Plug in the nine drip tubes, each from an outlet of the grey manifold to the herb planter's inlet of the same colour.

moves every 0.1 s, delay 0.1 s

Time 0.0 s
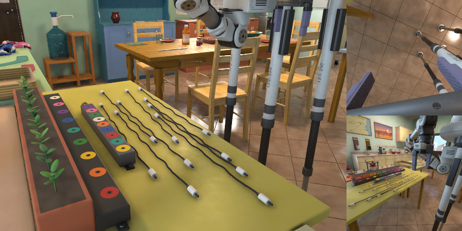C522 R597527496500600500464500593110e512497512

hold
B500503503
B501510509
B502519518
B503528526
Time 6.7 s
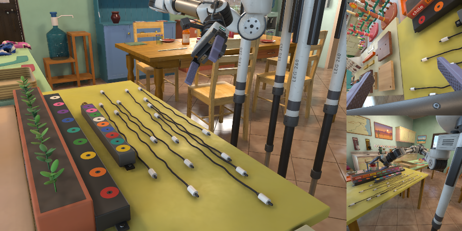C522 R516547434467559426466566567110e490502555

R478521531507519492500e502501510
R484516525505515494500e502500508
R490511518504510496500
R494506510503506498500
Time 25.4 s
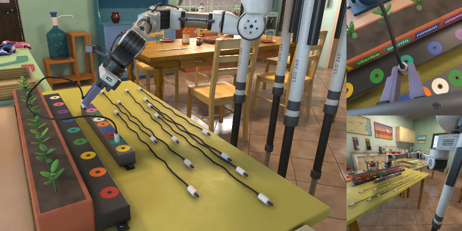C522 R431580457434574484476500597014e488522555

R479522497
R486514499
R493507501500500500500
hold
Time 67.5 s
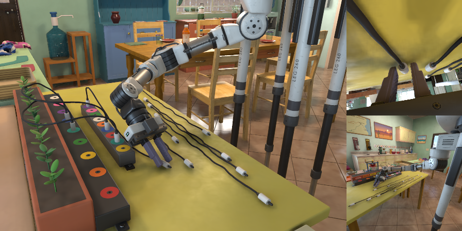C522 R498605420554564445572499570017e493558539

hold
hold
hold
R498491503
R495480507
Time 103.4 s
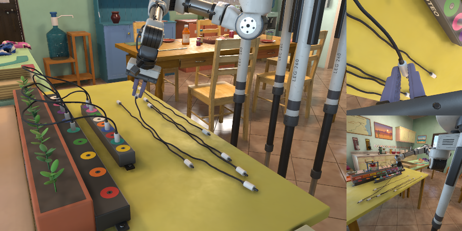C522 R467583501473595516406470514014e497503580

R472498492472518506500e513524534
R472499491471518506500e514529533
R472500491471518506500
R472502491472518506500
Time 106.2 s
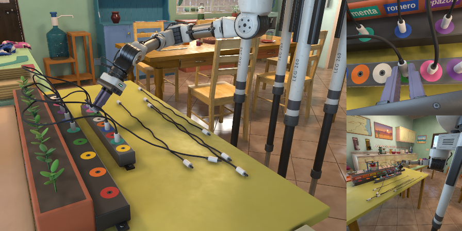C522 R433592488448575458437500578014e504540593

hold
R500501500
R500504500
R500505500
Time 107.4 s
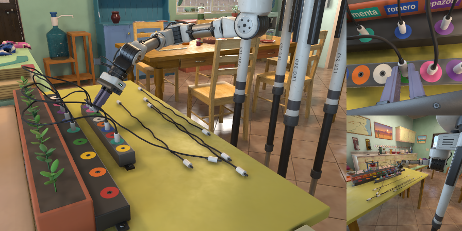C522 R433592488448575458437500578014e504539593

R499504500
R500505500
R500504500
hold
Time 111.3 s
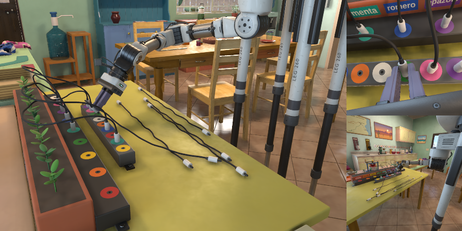C522 R433592488448574458437500578014e505540594

hold
R500504500
R501504500
R501504499
R500504499
hold
R499504500
hold
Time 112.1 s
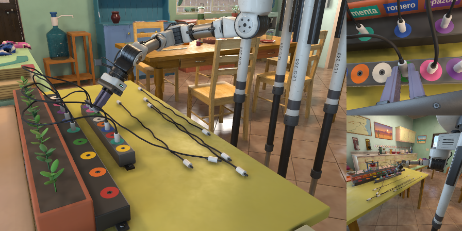C522 R433592488448574458437500578014e505540594

R500504501
hold
R501504502
hold
R502505501
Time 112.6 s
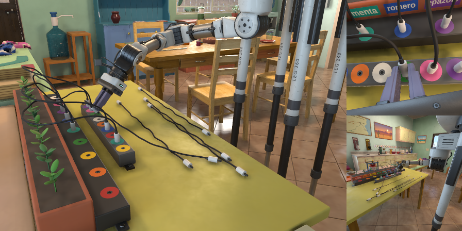C522 R433592488448574458437500578014e505540594

hold
R503504500
hold
R502505499
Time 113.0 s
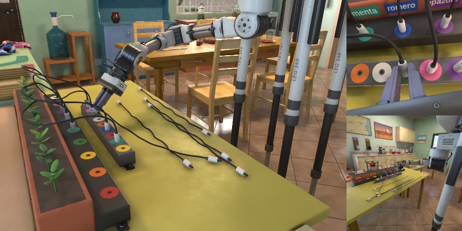C522 R434592488447574458437500578014e505541594

R501504498
R500504497
R499504497
R499504497
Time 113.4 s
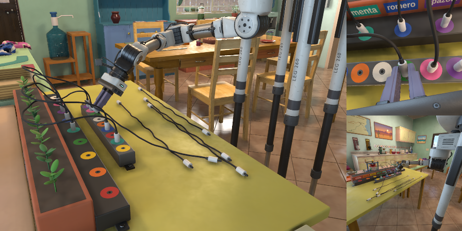C522 R434593488448575459437500578014e504540594

R498504497
R497504497
R498504499
R501504501
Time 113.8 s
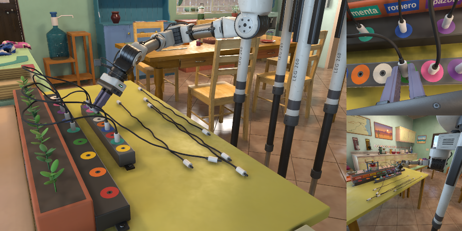C522 R433593487448575458437500578014e504540593

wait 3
R500505500
hold
hold
R500504500
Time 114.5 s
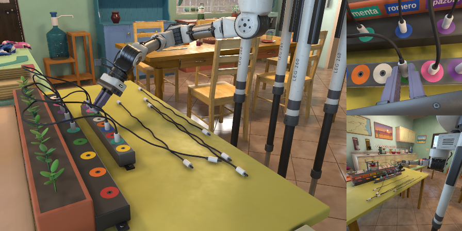C522 R433593488448574458437500578014e504541593

hold
R500504502
R499505503
R499504504
R499505505
R499505505
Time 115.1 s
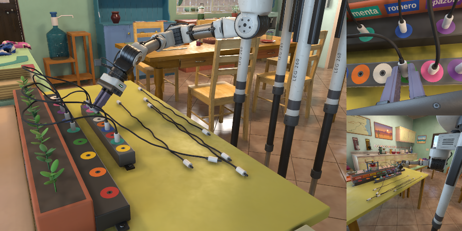C522 R433593488448574457437500578014e505541594

R499504505
R500505504
R501505503
hold
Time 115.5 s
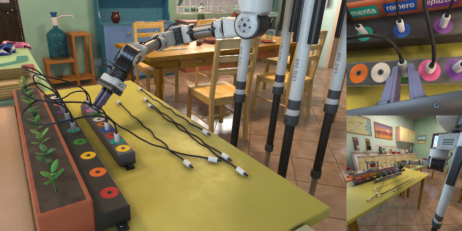C522 R433593489448574457437500578014e505541595

R502505501
R503505501
R504504500
R504505499
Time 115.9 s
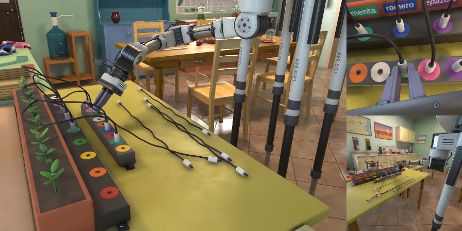C522 R434593489447574458437500578014e506541595

R503505497
R503504496
R503504495
R501504495
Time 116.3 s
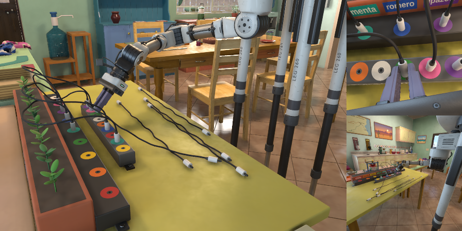C522 R434593489447574459437499578014e505541594

R500505495
hold
R498504497
hold
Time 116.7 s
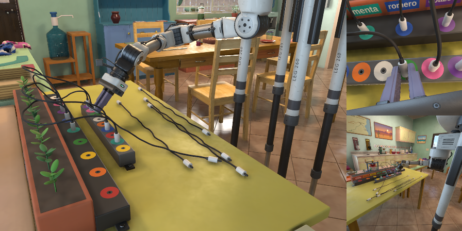C522 R434593488448575459437499578014e505541593

R497504497
hold
R497504499
hold
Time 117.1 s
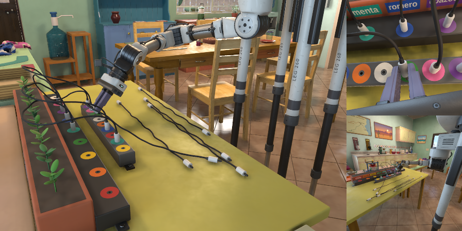C522 R434593487448575458437500578014e504541593

R497505500
R497504500
R496504501
R496505502
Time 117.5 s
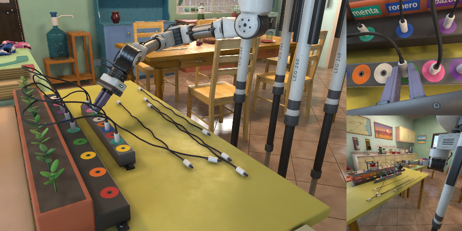C522 R433593487448575458437500578014e504541593

R497505503
R497504503
R497505504
R498505505
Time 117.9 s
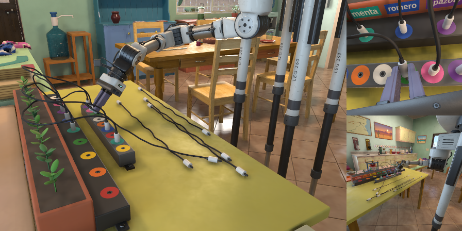C522 R433593488448574457437500578014e505541593

hold
R498504504
R499505504
R500505504
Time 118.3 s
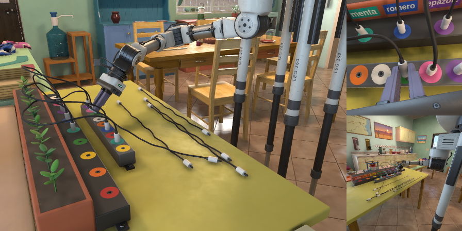C522 R432593488448574457437500578014e505541594

R501504503
R501505503
R502505503
hold
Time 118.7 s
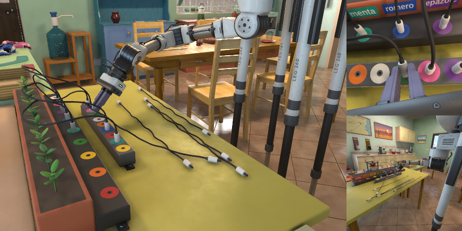C522 R433593489448574457437500578014e505542594

R503505502
hold
R503504501
R504505500
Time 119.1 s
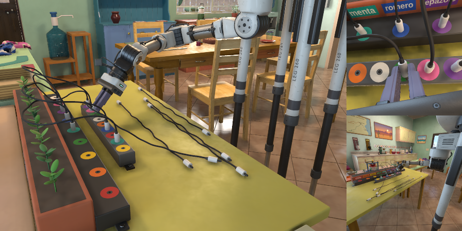C522 R433593489447574458437500578014e506542595

hold
R503504499
R503504498
R504505497
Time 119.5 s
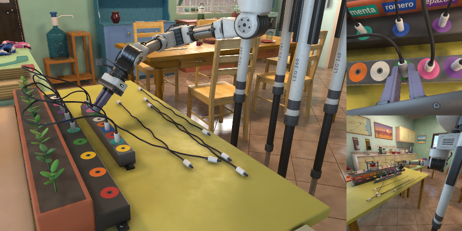C522 R434593489447574458437499578014e506542595

hold
R503504497
R502504496
R502505496
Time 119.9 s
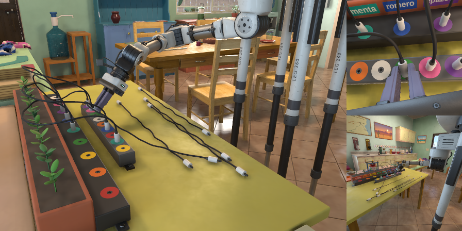C522 R434593489447574459437499578014e505542594

R501504496
hold
R500504497
R500504497
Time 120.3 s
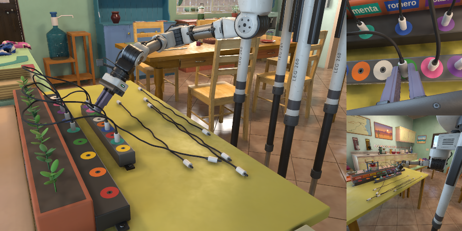C522 R435593488448574459437499578014e505542594

R499504496
hold
R498505498
R498504498
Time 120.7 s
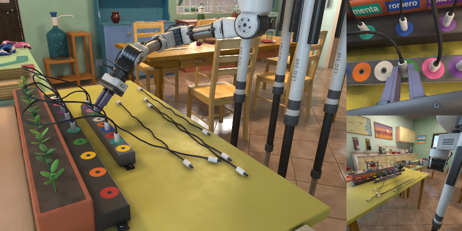C522 R435593488448575459437500578014e505542593

R498504497
R497504497
R497504498
hold
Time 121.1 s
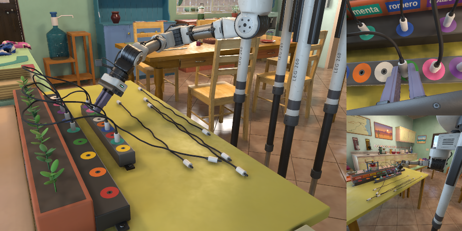C522 R434593487448575458437500578014e504542593

R497504499
R497504499
R497504499
R496504500
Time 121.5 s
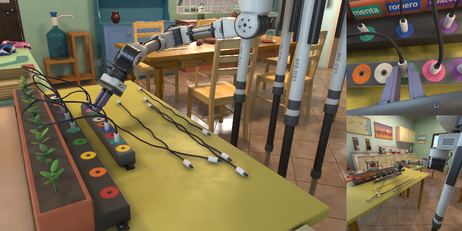C522 R434593487448575458437500578014e504542593

hold
R497504501
R497504501
R496504502
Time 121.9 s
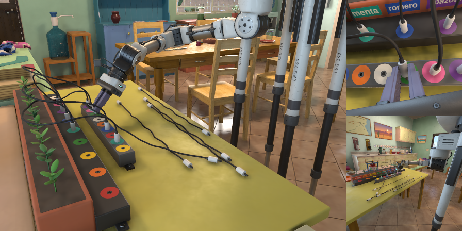C522 R433593487448575458437500578014e504542593

hold
R497504503
R497505503
R497504504
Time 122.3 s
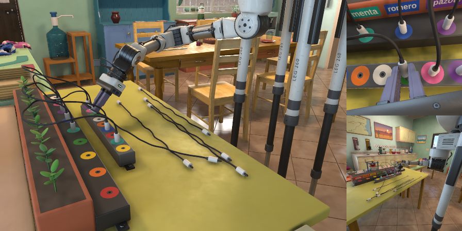C522 R433593487448574457437501578014e505542593

hold
R498504504
R498505504
R499504504
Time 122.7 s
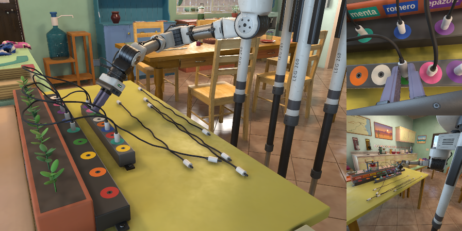C522 R432593488448574457437500578014e505542593

hold
R499504504
R500505504
hold
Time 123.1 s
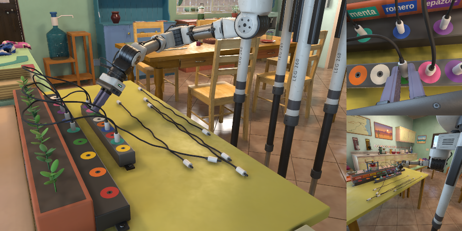C522 R432593489448574457437500578014e505542594

R501504503
hold
R502504503
R502504503
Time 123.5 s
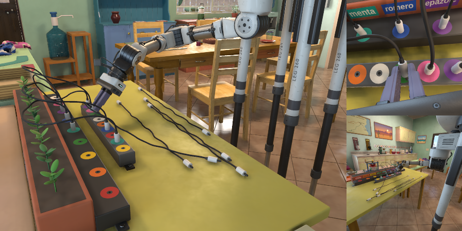C522 R433593489448574458437500578014e506542594

hold
R502505501
R503504501
hold
